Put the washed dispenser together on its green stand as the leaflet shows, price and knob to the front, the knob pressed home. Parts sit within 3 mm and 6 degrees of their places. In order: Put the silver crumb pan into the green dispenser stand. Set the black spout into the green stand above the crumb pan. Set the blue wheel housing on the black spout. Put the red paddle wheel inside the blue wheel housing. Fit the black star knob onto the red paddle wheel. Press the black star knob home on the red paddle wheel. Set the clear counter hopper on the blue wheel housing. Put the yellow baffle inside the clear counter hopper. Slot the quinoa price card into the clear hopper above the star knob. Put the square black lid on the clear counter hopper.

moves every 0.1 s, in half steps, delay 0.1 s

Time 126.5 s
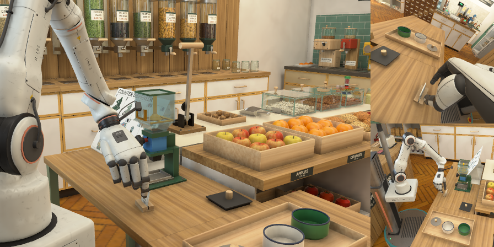C513 R467610518517598510548500412027t522533677i522601678m509562605r486557594l469556585e422472470

R485462487t500487500i500512500
R487464487
R491474491t500497500
R495484494
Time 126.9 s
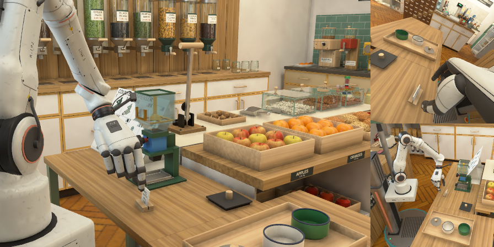C513 R464603515517598510548501412050t522518677i522616678m509562605r486557594l469556585e420469463

R498492496
hold
hold
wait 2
B501502500
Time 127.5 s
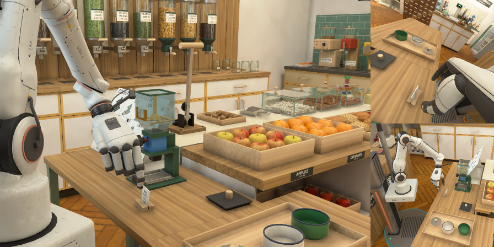C513 R463601514517598510548500412051t521516677i522616678m509562605r486557594l469556585e419468461

B503509500
B506518500
R498500502 B509528500
B511536500
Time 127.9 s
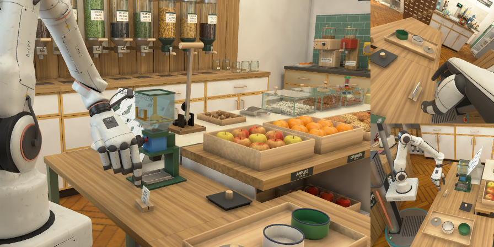C513 R460601519517598510548501412051t521516677i522616678m509562605r486557594l469556585e417468464

B513544499
B516551499
B518556499
B519560500
